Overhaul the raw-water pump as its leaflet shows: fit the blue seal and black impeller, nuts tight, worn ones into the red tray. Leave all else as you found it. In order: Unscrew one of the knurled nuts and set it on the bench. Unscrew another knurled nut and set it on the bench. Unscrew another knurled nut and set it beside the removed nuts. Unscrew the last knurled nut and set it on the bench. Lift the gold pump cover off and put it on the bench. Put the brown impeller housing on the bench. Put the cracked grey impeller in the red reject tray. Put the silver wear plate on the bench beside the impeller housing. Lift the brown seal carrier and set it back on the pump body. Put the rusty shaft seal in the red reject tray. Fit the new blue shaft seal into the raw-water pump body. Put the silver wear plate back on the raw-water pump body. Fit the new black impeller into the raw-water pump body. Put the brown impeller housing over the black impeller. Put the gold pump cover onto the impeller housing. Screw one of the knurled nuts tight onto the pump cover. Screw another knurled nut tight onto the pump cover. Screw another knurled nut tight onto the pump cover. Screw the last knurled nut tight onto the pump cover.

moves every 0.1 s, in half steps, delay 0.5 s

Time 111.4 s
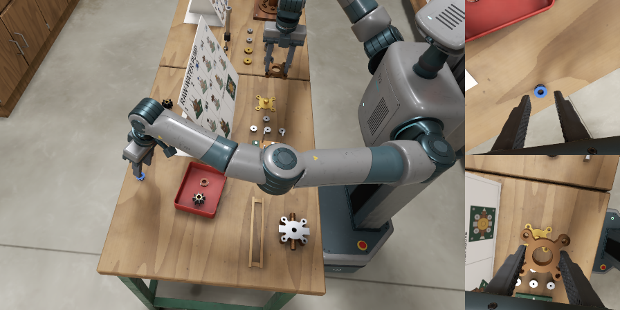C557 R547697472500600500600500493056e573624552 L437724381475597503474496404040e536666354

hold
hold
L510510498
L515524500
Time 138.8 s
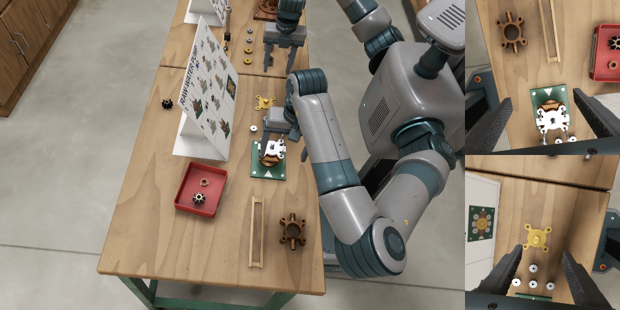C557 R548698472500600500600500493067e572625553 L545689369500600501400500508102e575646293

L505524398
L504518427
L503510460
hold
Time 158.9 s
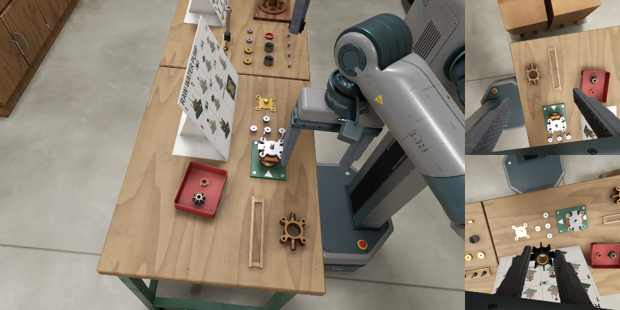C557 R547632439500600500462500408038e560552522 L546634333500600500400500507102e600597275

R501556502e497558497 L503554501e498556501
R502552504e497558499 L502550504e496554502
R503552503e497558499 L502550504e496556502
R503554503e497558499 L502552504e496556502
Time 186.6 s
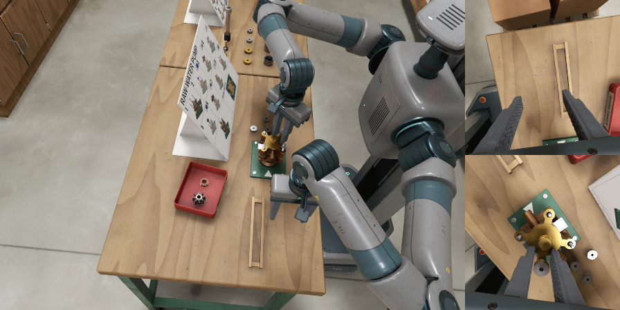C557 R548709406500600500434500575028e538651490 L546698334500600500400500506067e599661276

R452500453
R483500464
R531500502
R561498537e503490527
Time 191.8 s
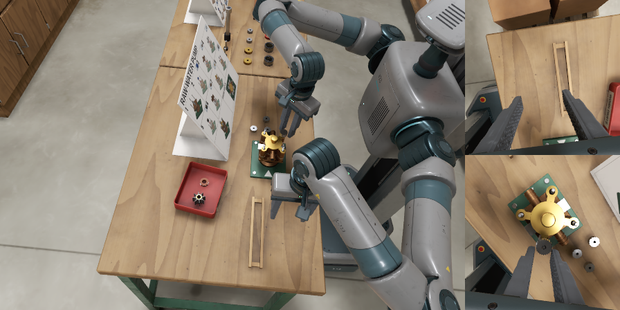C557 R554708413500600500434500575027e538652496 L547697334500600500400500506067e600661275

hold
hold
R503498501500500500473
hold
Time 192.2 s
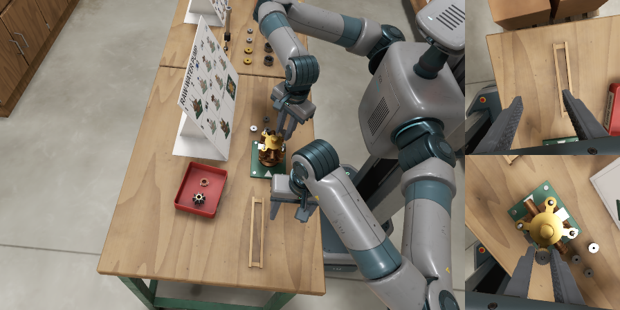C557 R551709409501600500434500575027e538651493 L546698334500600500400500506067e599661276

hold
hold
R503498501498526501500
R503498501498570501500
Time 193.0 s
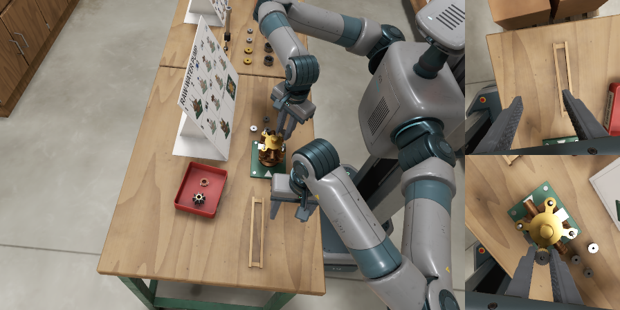C557 R551708410500600500439500579024e538651493 L546698334500600500400500506067e599661276

R503498501500622500500
R501498502500578500500
hold
R501498502500514500500
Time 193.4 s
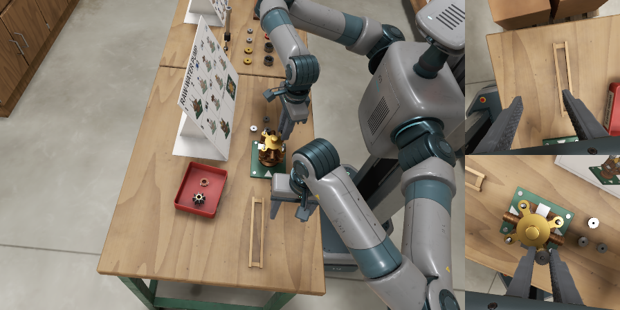C557 R551709410500600500508500600025e540646494 L546698334500600500400500506067e599661276

hold
hold
R503498501500540500500
R503498501500576500500
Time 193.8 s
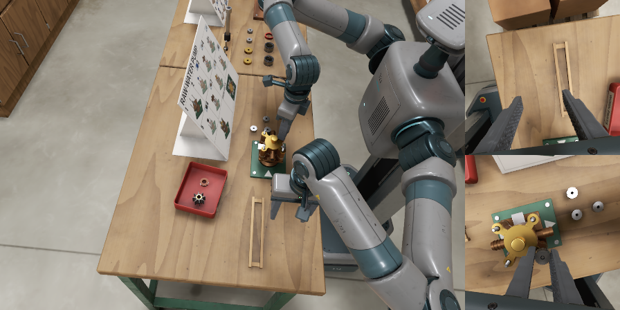C557 R551709410500600500548500588024e542641494 L547698334500600500400500506067e599661276

R503498501500604500500e515462500
R501498502500606500500
R501498502500578500500
hold
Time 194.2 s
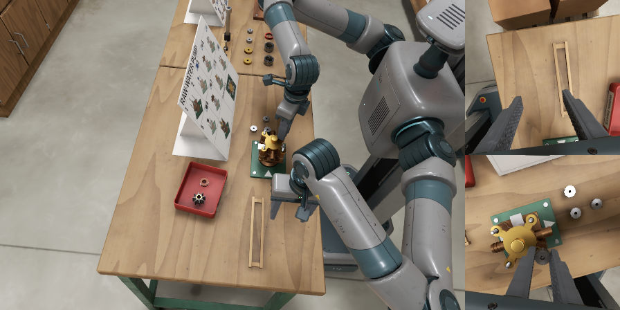C557 R551709410500600500558500582024e542641494 L546698334500600500400500506067e599661276

hold
hold
hold
hold
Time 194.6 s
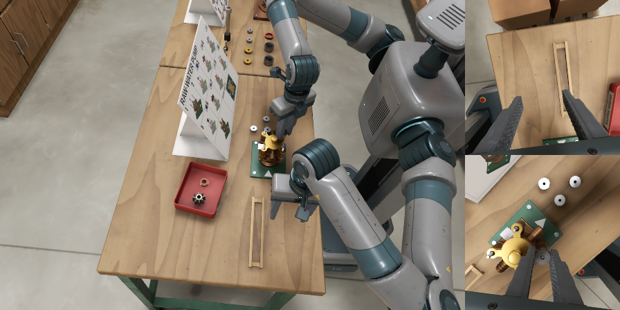C557 R551709410500600500591500543024e544635494 L547698334500600500400500506067e599661276

R503498501501504502510
R503498501501504502507
hold
R503498503
R502484504500498500500
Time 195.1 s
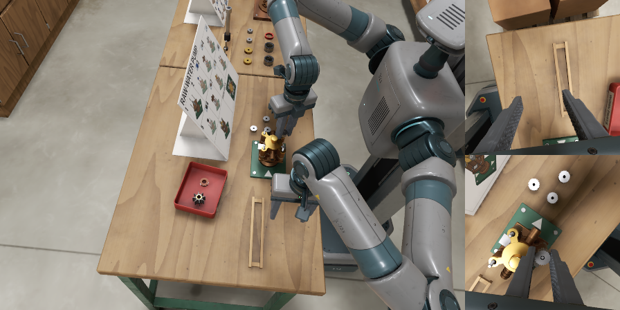C557 R551709410500600500592500539024e544634494 L547698334500600500400500506067e599661276

R502458504498496501500
R495432509498494501500
R487412521500490500503
R469420545500488500500
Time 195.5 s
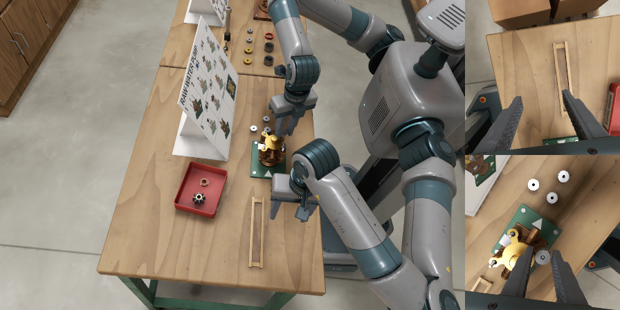C557 R551709409500600500593500538031e545634494 L546698334500600500400500506067e599661276

R447444570500488500500
R433486589500488500500
R428532593500488500500
R437570583502488499500e486558571
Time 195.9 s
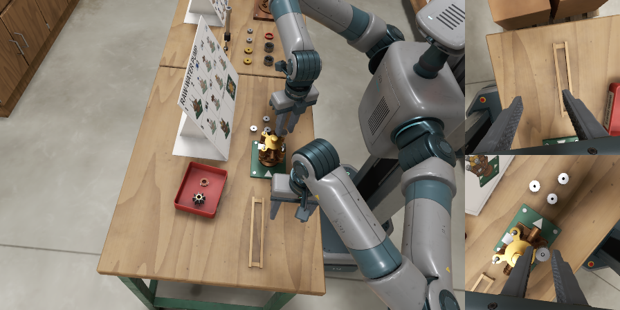C557 R550700411500600500591500540033e546630496 L547698334500600500400500506067e599661276

R450600566502488499500e482568555
R463616548500488500500e480574541
R474628537501488502500
R483622527501488502500
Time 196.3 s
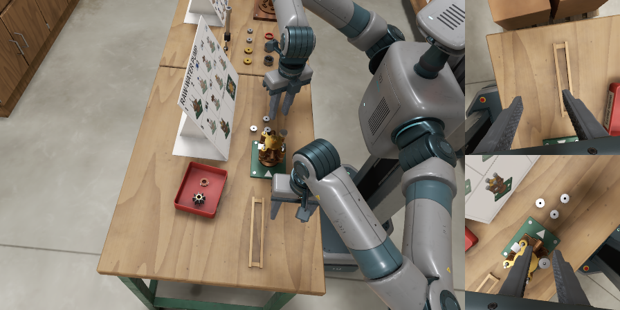C557 R540695423500600499588500547034e546632508 L546698334500600500400500506067e599661276

R489608520
R496578510500494500500
R500544504
hold
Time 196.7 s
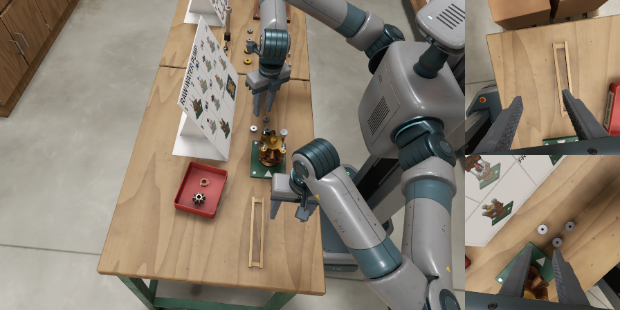C557 R533710431500600500585500552034e543644516 L547698334500600500400500506067e599661275

hold
hold
hold
R502510504
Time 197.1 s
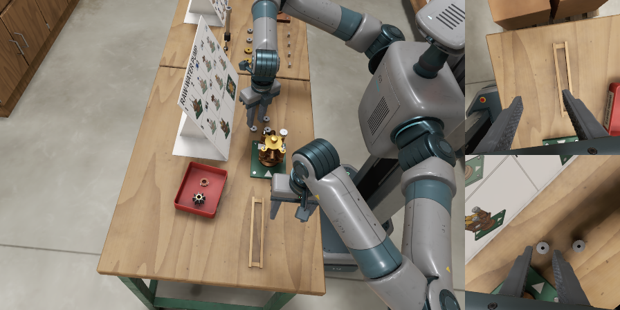C557 R530727434500600500583500556034e541654518 L546698334500600500400500506067e599661275

R502522504
R502532504
R502534504
R503528501
R503520501
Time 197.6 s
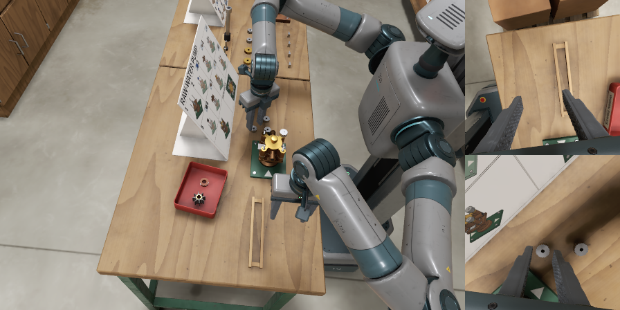C557 R531729434500600500582500557034e541654518 L547698334500600500400500506067e599661275

hold
hold
hold
R503500501498500501466
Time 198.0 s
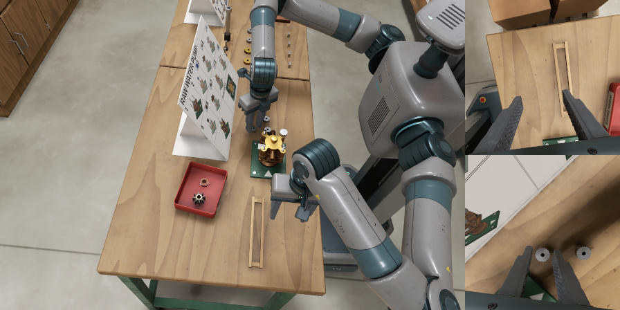C557 R531735434500600500582500557034e540658518 L546698334500600500400500506067e599661275

hold
hold
hold
hold
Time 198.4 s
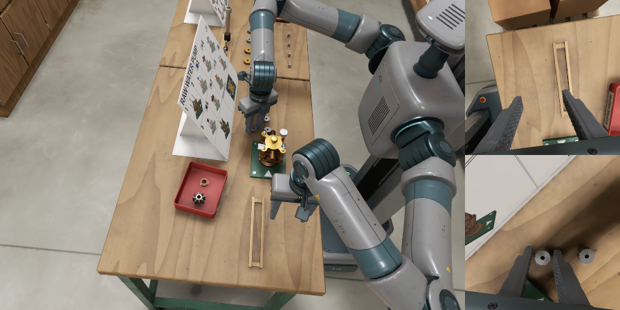C557 R531736434500600500582500557034e540658518 L547698334500600500400500506067e599661275

hold
R501470502500474500500
R503440501500448500500e506468500
R503402492501416502500
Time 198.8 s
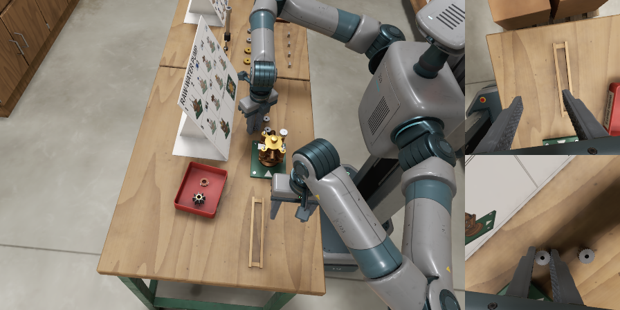C557 R531736434500600500582500557024e540659519 L547698334500600500400500506067e599661275

R505378481501394502500
R506366467502382499500
R507364454502376499500
R509374438502376499500
R512388419500374500500e497462410
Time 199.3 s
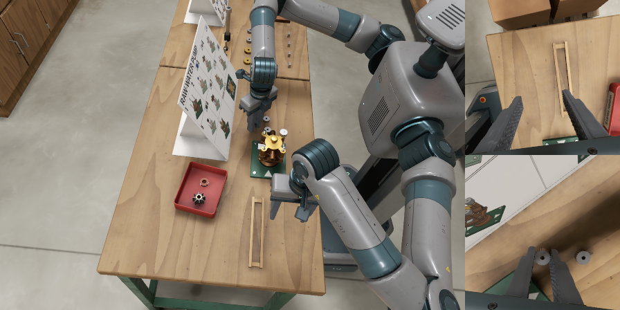C557 R531728434500600499566501575024e541654519 L546698334500600500400500506067e599661275

R516414398500374500500
R517444380500374500500
R519482373500374500500
R517512378498378501500
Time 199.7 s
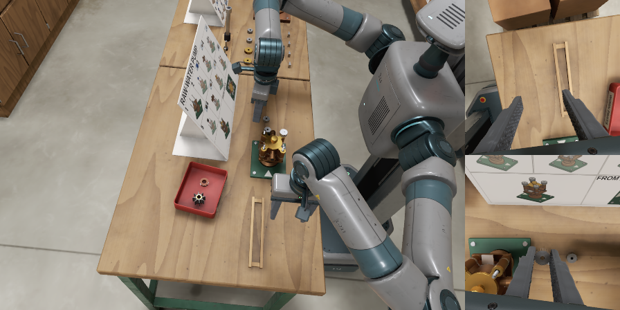C557 R531707427500600500503500600024e541646511 L547698334500600500400500506067e599661275

R513536410498396501500
R508544447499420503500
R505536476499450503500
hold
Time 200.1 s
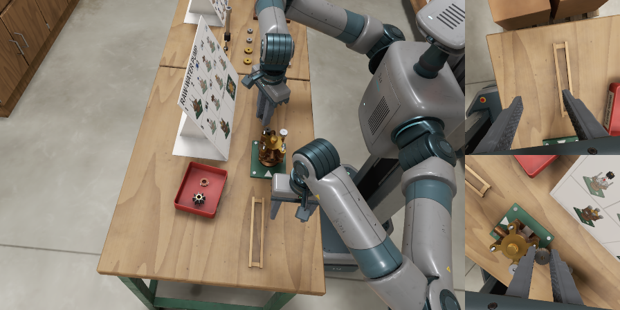C557 R534696405501600501429500571024e540644491 L547698334500600500400500506067e599661276

R502506499498492501500
hold
hold
hold
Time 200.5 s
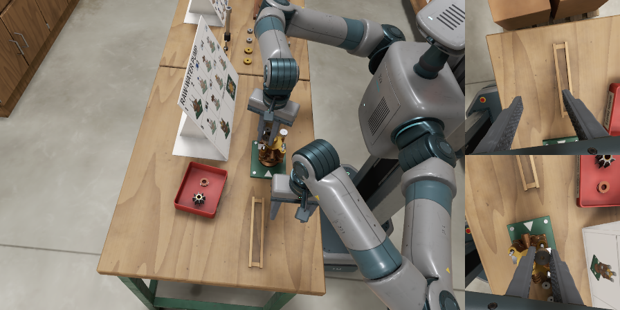C557 R535702396500600501407500536024e539651479 L546698334500600500400500506067e599661276

R503500503
R503504503
R503508503
R501512502
R501514502
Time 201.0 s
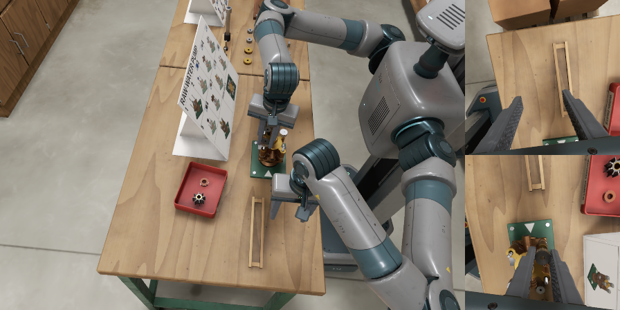C557 R535703396500600500405500532024e539652479 L547698334500600500400500506067e599661276

R501516502
R503516503
R503514503
Re500502500
hold
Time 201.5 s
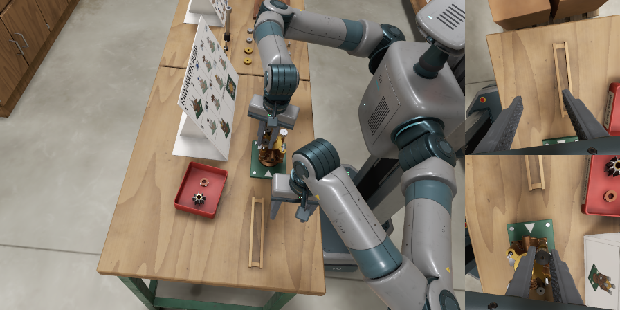C557 R535705396500600500405500532024e539653479 L547698334500600500400500506067e599661276

hold
hold
R503502501500528500500
R503502501500558500500
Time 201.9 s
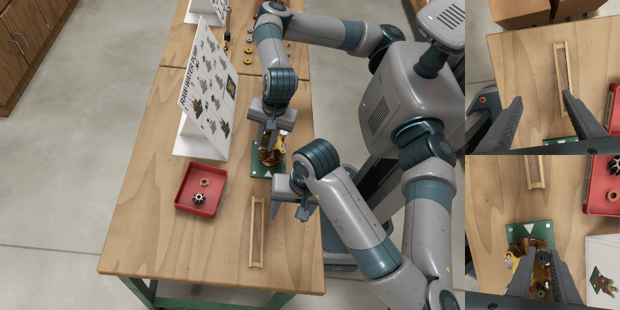C557 R535707396500600500405500532024e538654480 L546698334500600500400500506067e599661276

R503502501500580500500
R503502503500584500510
R503502503500562500503
hold
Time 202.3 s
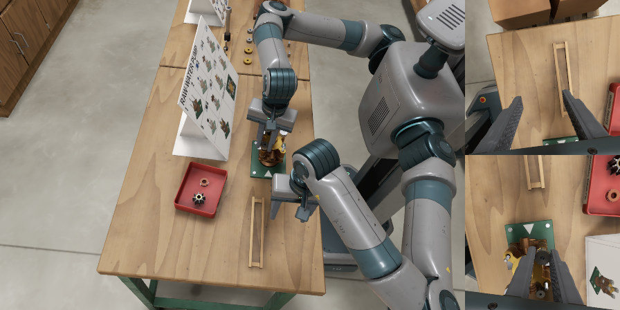C557 R535707396500600500406500533024e539653480 L547698334500600500400500506067e599661276

hold
R505498502
R521498509
R535498516
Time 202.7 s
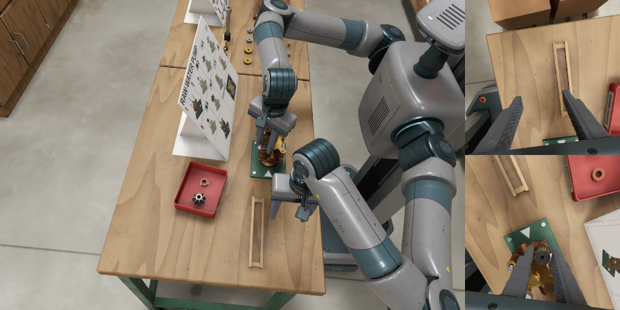C557 R535708396500600500430500571027e539652480 L546698334500600500400500506067e599661276

R528498525
R506498524
R468498496
R442498465
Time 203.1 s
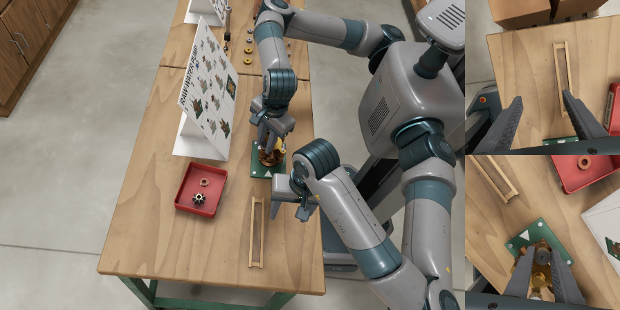C557 R536708396500600500434500575027e539651480 L547698334500600500400500506067e599661276

R452500453
R483500464
R531500502
R561496537e499488533
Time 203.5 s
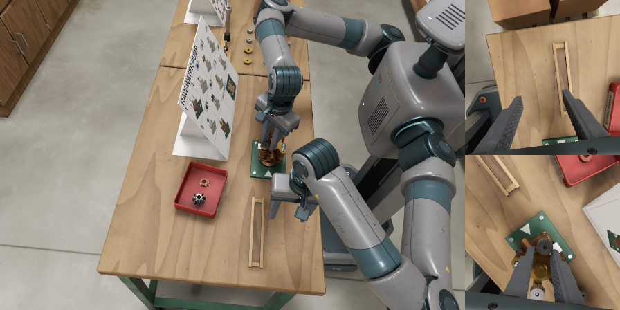C557 R538708399500600500434500575028e539651483 L547697334500600500400500506067e599661276

R554496551e496492554
R522496538
R475496502
R443500467
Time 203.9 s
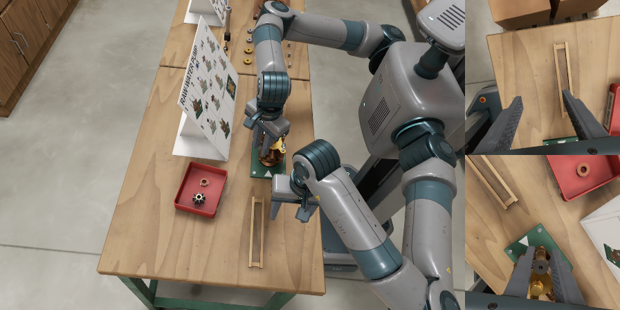C557 R533708393500600501434500575028e539652477 L546698334500600500400500506067e599661276

R455500454
R485500465
R531500502
R560498536
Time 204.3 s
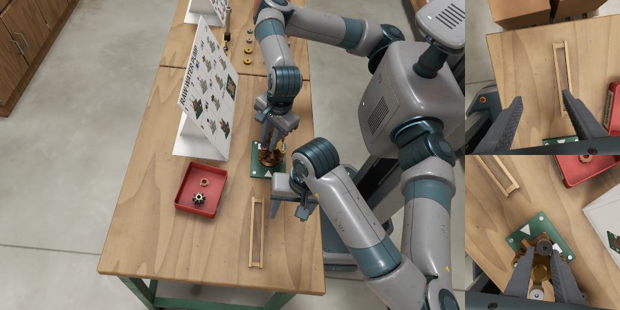C557 R538708399499600500434500575027e539651483 L547697334500600500400500506067e599661275

R553496549
R522496538
R475496502
R444500469
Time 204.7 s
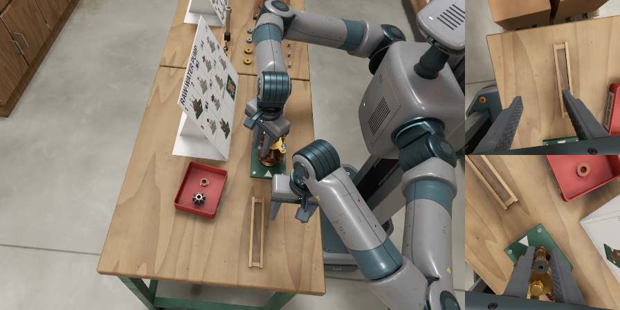C557 R533708393500600501434500575028e539651477 L546698334500600500400500506067e599661276

R455500454
R485500465
R531500502
R561498537
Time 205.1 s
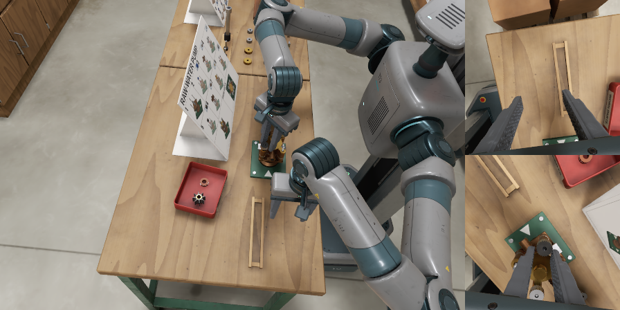C557 R538708399499600500434499575027e539651483 L547697334500600500400500506067e600661275

R553496549
R522496538
R475496502
R444500469
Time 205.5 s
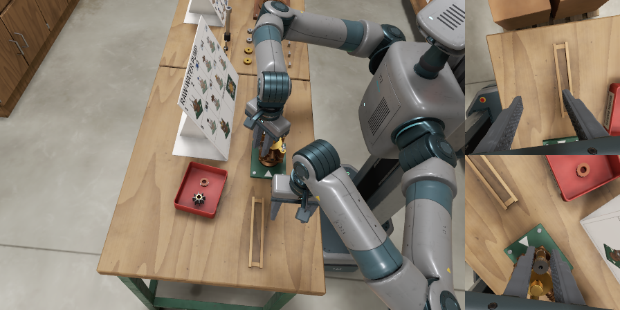C557 R533708393500600501434499575028e539652477 L546698334500600500400500506067e599661276

R455500454
R485500465
R531498502e503492501
R560496536e499488539
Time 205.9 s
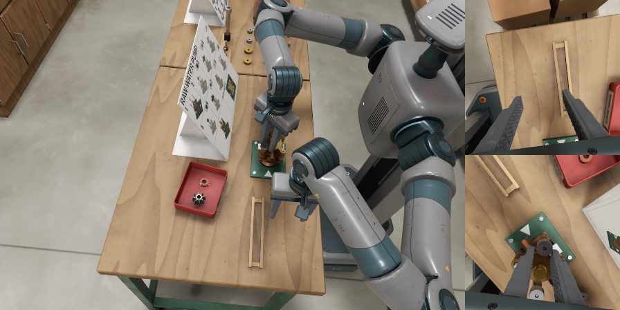C557 R538708399499600500434500575028e539652483 L547697334500600500400500506067e599661275

R553496549
R523496540
R475498502
R444500469
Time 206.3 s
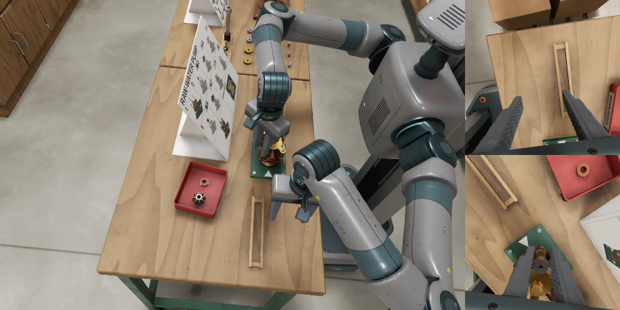C557 R532708392500600501434500575028e539652477 L546698334500600500400500506067e599661276

R453502455
R485500465
R531500502
R560496536
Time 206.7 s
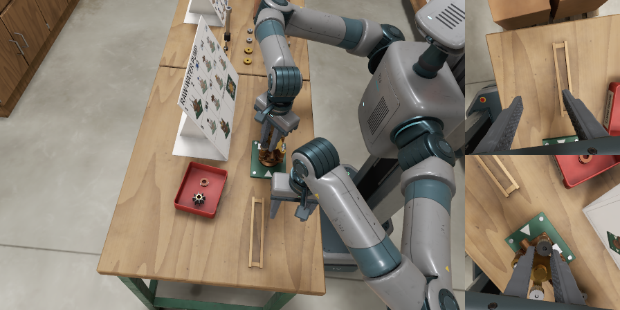C557 R538708399499600500434499575027e539651483 L547697334500600500400500506067e599661275

R553496549
R522496538
R475496502
R444500469
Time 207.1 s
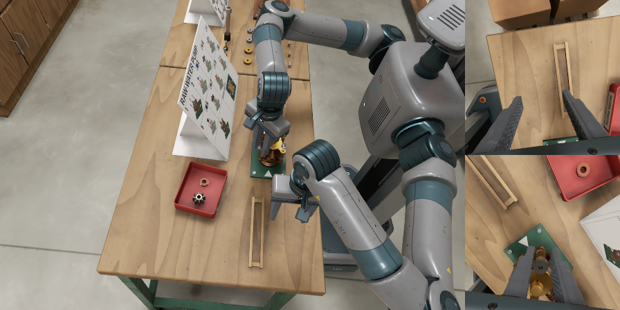C557 R533708393500600501434500575028e539652477 L546698334500600500400500506067e599661276

R453500455
R485500465
R531500502
R560498536
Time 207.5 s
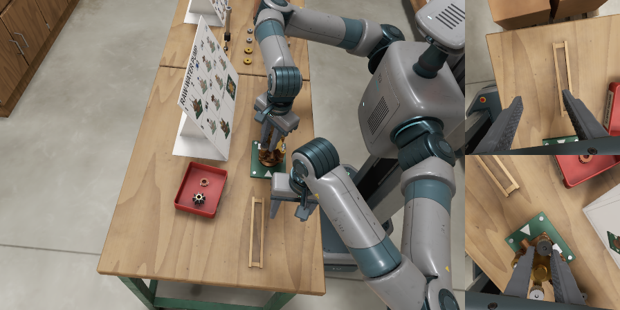C557 R538708399499600500434499575027e539651483 L547697334500600500400500506067e599661275

R553496549
R522496538
R475496502
R444500469
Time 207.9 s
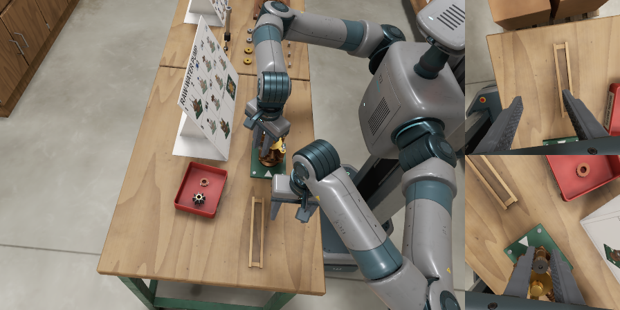C557 R532708392500600500434500575028e539652477 L546698334500600500400500506067e599661276

R453500455
R485500465
R531500502
R560498536e498490538
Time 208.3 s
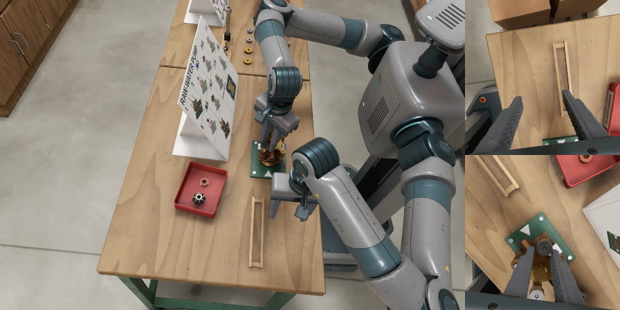C557 R538708398499600500434500575028e539652483 L547697334500600500400500506067e599661275

R554496551
R526496541
R477496503
R446500468
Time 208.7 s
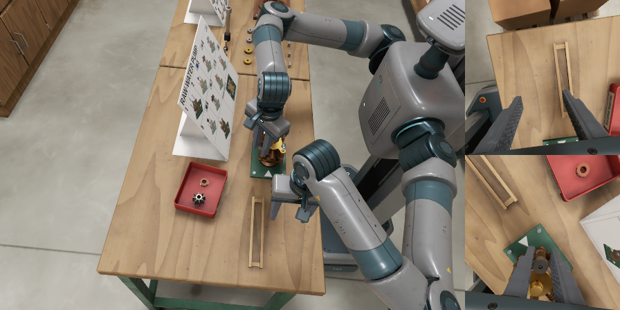C557 R532709392500600500434499575028e539652477 L546698334500600500400500506067e599661276

R452500453
R482502462
R530500500
R561498537
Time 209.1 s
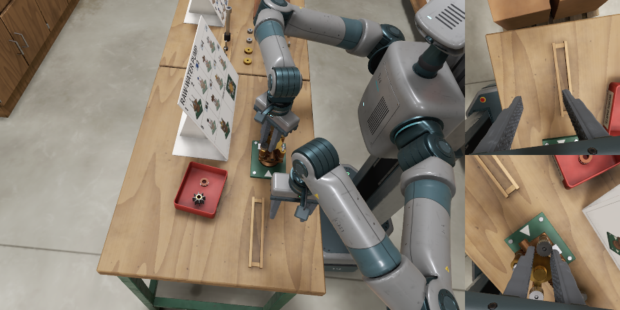C557 R538708399499600500433500575028e539651483 L547697334500600500400500506067e599661275

R555496553
R528496542
R496496510
R477498481
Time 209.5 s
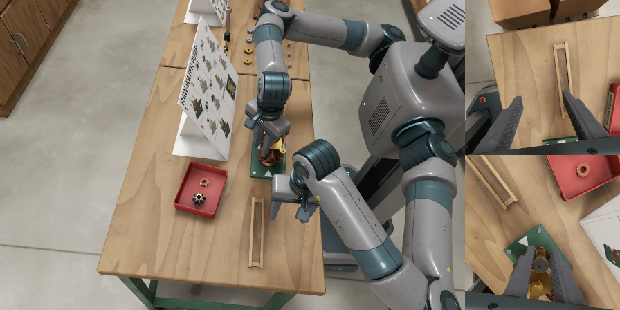C557 R532709392500600501434500575028e539652477 L546698333500600500400500506067e599661276

R479500476
hold
R498498496
hold
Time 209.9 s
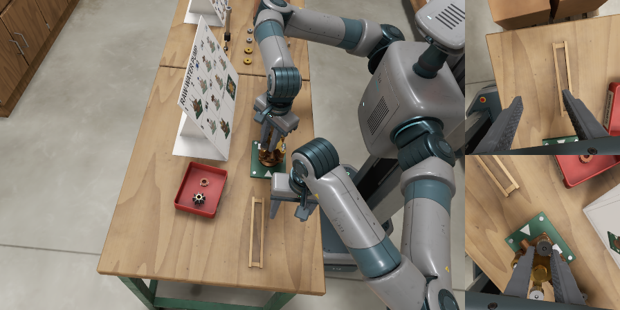C557 R539708399499600500434500575027e539652483 L547697334500600500400500506067e599661275

hold
hold
R501498502500500500473
hold
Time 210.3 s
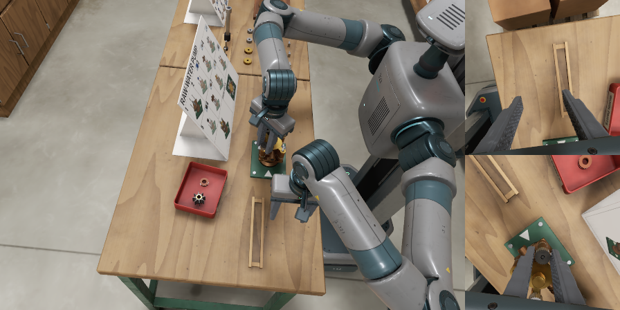C557 R535708396500600500434500575027e539652480 L546698334500600500400500506067e599661276

R503498501
hold
R503498501498526501500
R503498501498570501500
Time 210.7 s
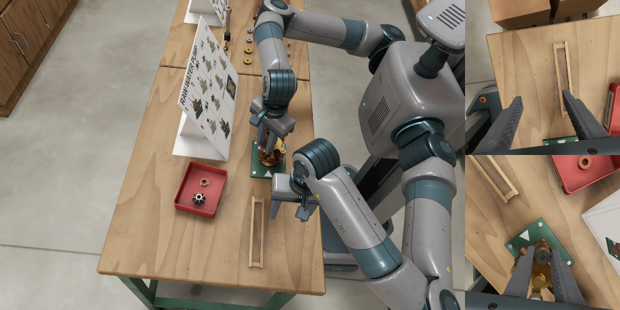C557 R535708396500600500434500575024e539652480 L546698334500600500400500506067e599661276

R503498501498612501500e506476500
R503498501500634500500
R503498501500644500500
R503498501500646500500
